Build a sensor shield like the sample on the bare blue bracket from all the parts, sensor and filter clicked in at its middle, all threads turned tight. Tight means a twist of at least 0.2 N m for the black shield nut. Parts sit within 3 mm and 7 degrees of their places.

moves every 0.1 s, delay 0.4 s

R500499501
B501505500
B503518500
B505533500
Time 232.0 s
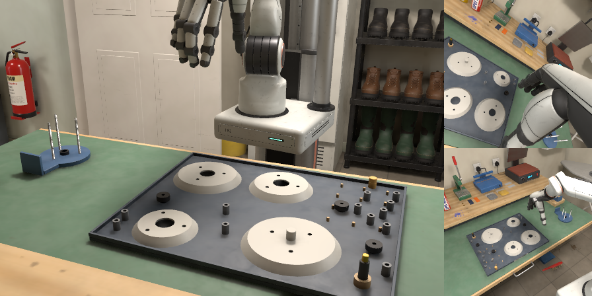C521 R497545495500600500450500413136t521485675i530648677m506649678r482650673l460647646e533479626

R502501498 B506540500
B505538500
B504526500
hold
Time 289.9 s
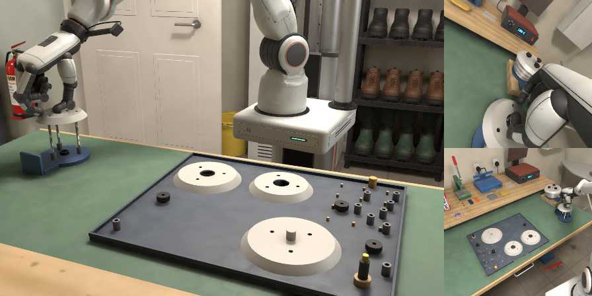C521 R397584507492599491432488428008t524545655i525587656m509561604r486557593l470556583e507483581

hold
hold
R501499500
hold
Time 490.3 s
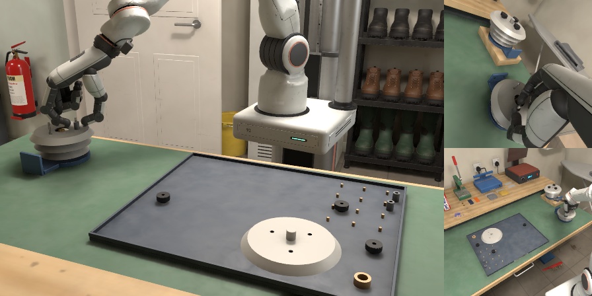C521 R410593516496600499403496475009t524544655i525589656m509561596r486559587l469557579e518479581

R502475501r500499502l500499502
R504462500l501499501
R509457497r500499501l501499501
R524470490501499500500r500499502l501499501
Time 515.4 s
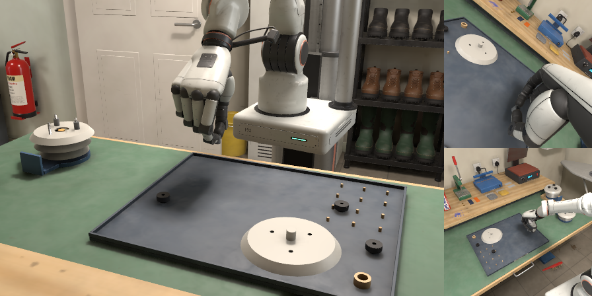C521 R487589480501600499465500406000t524550655i526579657m509563591r486560582l469559574e539474590

R448497516501502501500
R448496516500502501500
R448496515
R447496515500502501500
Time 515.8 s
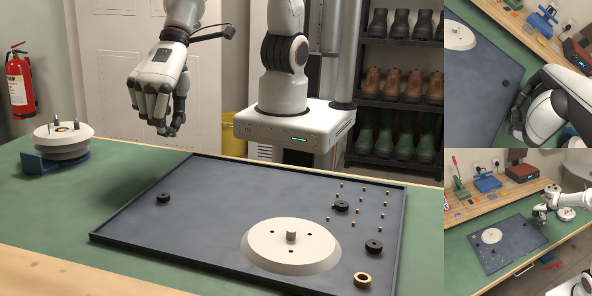C521 R464587487501600500463500407000t524550655i526579657m509563591r486560582l469559574e532475586

R447496516
R448496516500502501500
R448496516
R448496515500502501500
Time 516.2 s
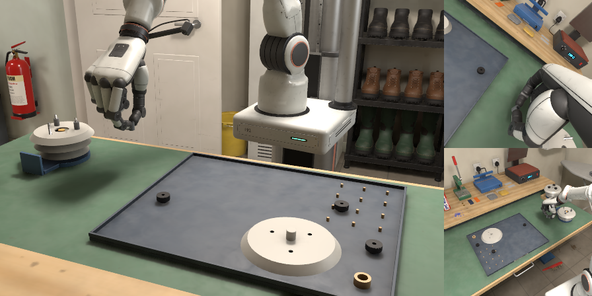C521 R441586493501600500461500408000t524550655i526579657m509563591r486560582l469559574e521478582

R448496515
R451496515500502501500
R461497512
R473497509
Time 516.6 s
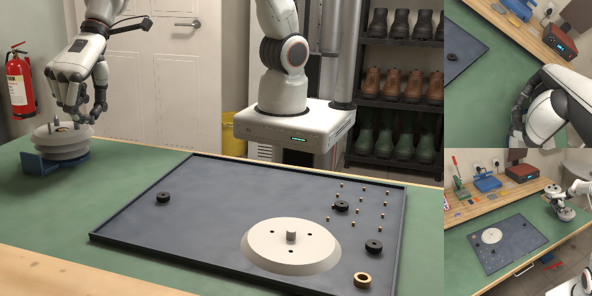C521 R418584500501600500459500409000t524550655i526579657m509563591r486560582l469559574e508483579

R486498505
hold
hold
hold
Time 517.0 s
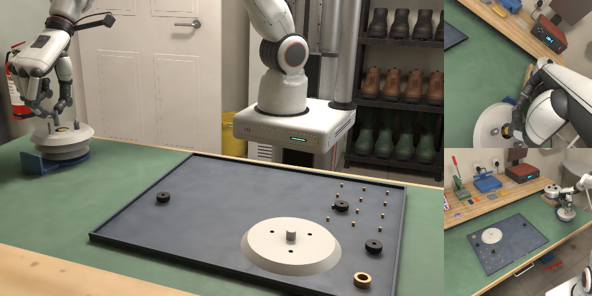C521 R398583506501600500457501410000t524550655i526579657m509563591r486560582l469559574e497490578

hold
hold
R502498500
R503498500
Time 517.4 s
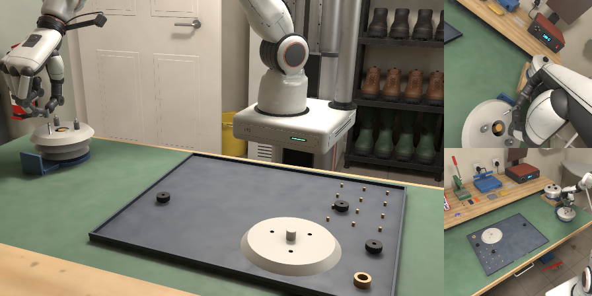C521 R396583506501600500457500410000t524550655i526579657m509563591r486560582l469559574e496490578

hold
hold
hold
R501500500
R502502500
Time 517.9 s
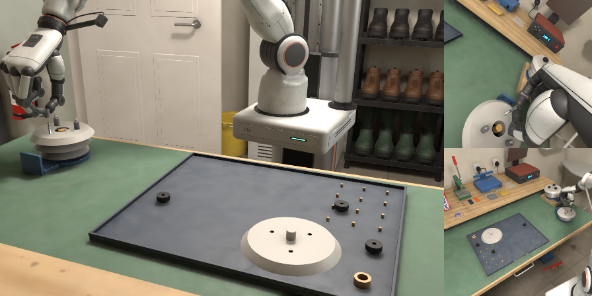C521 R396583506500600500457500410000t524550655i526579657m509563591r486560582l469559574e497490578

R502503500499500501500
R502503500498500501500
R502503500
R502503500
R501503501500500501500
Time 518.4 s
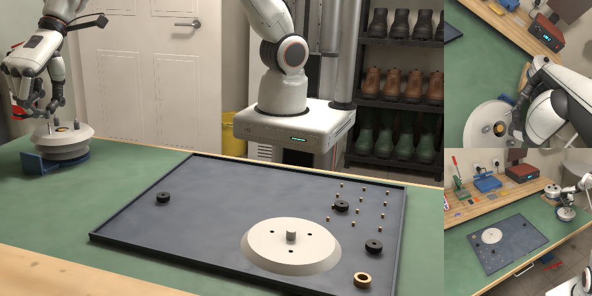C521 R396584506500600499457499410000t524550655i526579657m509563591r486560582l469559574e497490578

R501504501
R501503501
R502503500
R501502501
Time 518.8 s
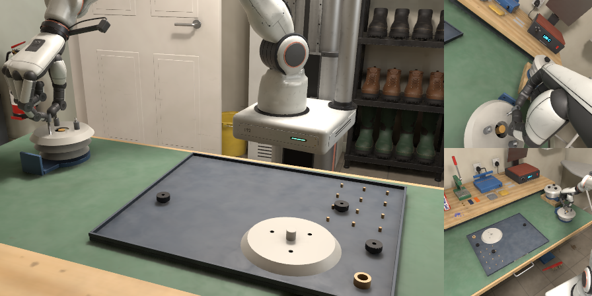C521 R397586506499600498457498410000t524550655i526579657m509563591r486560582l469559574e497490578

R501501501
hold
hold
R501504500
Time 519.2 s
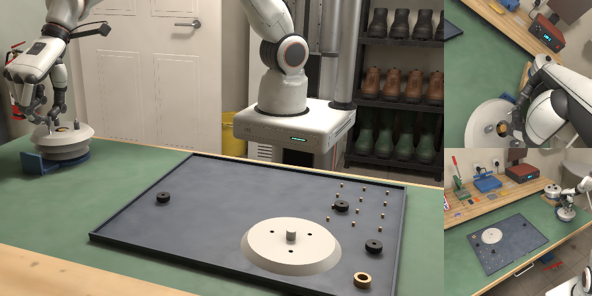C521 R397588506499600498457498410000t524550655i526579657m509563591r486560582l469559574e497490578

R501509500
R501512501
R501509501
R501505501
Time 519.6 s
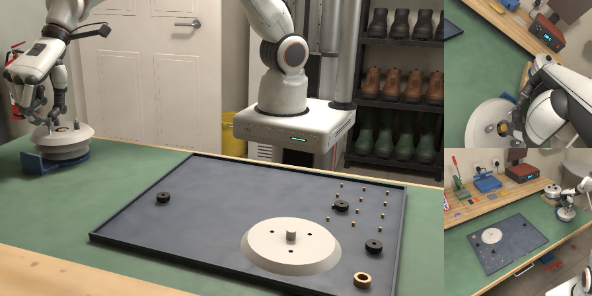C521 R397589506499600498457498410000t524550655i526579657m509563591r486560582l469559574e496490578

hold
hold
hold
Rt500502499i500498499
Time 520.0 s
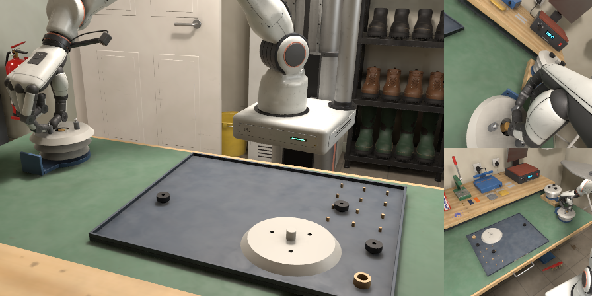C521 R397593506499600498457498410000t524550655i526579657m509563591r486560582l469559574e495491577

R501498500t500501500i500499500
Rt500499500i500501500
Rt500498500i500502500
Rt500497500i500502500
Rt500497500i500503500
Rt500492500i499510500m500499505r500498503l500499502
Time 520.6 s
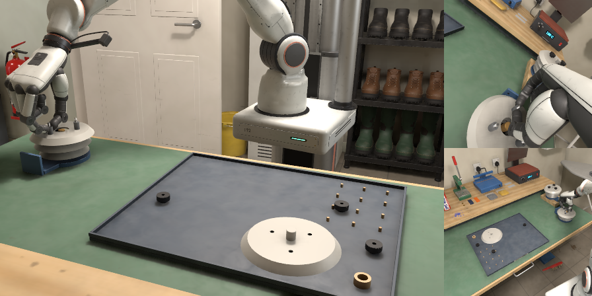C521 R397593506499600498457498410000t524549655i526580657m509563591r486560582l469559574e495491577

Rt500491500i498512500m500500508r500498506
Rt500494500m499500509r500499505l501497505
Rm499500508r500500503l501499504
Rm500499506r500500503
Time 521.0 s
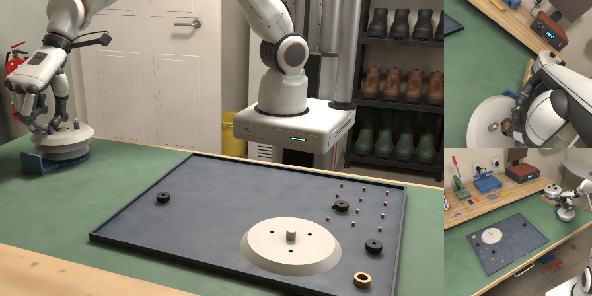C521 R397593506499600498457498410005t524546655i526583657m509563591r486560582l469559574e495491577

Ri500501499m500500503r500500503l500500502
Rm500500502r500500503l500500502
Rr500500503l500500502
Rr500500503l501500502
